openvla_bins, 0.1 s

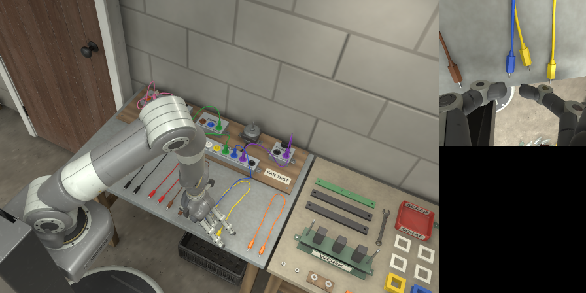R -74 278 1395, 3 69 72, 82 40 -41, 17, tips 0 -21 158, 30 125 157, 0 19 160, -30 120 161. Base. Camera 1289, 6 -64 -77

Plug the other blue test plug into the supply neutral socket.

128 128 128 128 128 128 28 128 128 128 128 128 128 128 128 128 128 128 128 128 128 128
